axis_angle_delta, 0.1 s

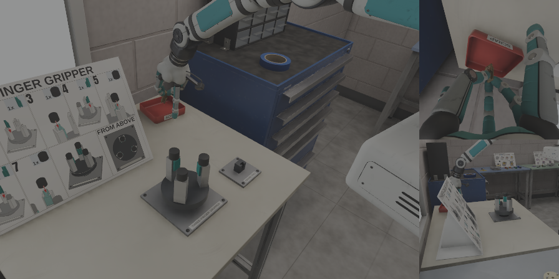R 861 92 92, 40 5 -91, 43 87 23, 6, tips 0 -10 146, 97 -32 142, 6 9 146, -7 9 147, -90 -29 145. Base. Camera 45 566 616, 61 -52 -60, -59 -80 9

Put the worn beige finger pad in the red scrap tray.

position: 0.0 0.0 0.0; gripper: 0.0; thumb: 0.0 0.8 -0.5; index: 0.0 0.0 0.0; middle: -0.4 -0.6 -0.4; ring: 0.4 -0.8 -0.4; little: 0.0 0.0 0.0
base: 0.0 0.0 0.0
